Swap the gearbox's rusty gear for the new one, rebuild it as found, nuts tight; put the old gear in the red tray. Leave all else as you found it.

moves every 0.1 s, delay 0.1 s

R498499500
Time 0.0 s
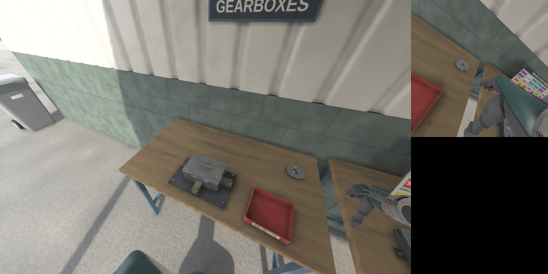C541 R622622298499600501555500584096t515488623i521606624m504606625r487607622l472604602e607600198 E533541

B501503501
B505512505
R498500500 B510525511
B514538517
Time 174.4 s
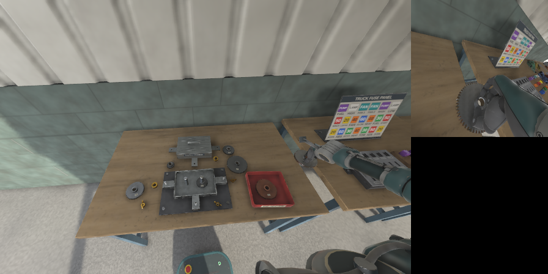C547 R634656355495600507565498576014t515526608i517567609m506545562r490543556l478542551e620567259 E492547

hold
hold
hold
hold
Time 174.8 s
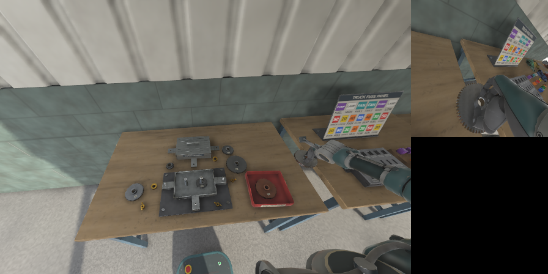C547 R633656355495600507565498576014t515526608i517567609m506545562r490543556l478542551e619567259 E492547

hold
hold
hold
hold
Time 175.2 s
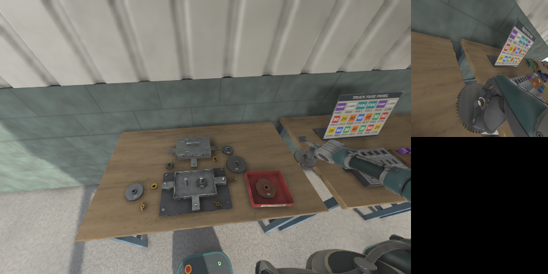C547 R633656355495600507565498576014t515526608i517567609m506545562r490543556l478542551e619567259 E492547

R487493496500498500500
R473490494500496500500
R458490493500495500500
R450493491500494500500
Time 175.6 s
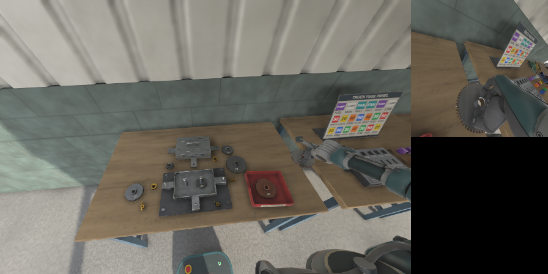C547 R623654354495600506562498579014t515526608i517567609m506545562r490543556l478542551e620565258 E492547

R446495491500492500500t505526484
R447496491500492500500
R447496491500493500500
R447497490500493500500
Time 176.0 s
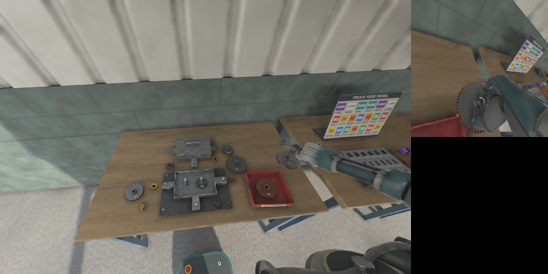C547 R601653350494600506553498585014t517526608i517566609m506545562r490543556l478542551e620565258 E492547

R447497490500492500500
R446497491500492500500
R446497491500492500500
R447498491500493501500
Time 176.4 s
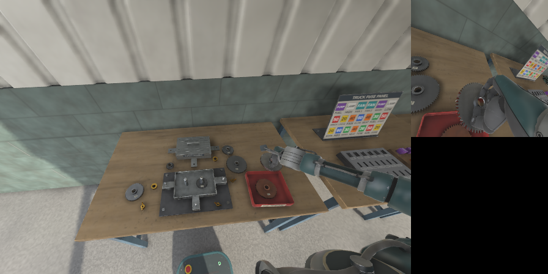C547 R578653347494600506543498590014t518526608i517566609m506545562r490543556l478542551e618571262 E492547

R447498490500493501500e491515515
R447498490500492500500e490516516
R447498491500492500500e487519518
R447499491500493500500e485522518
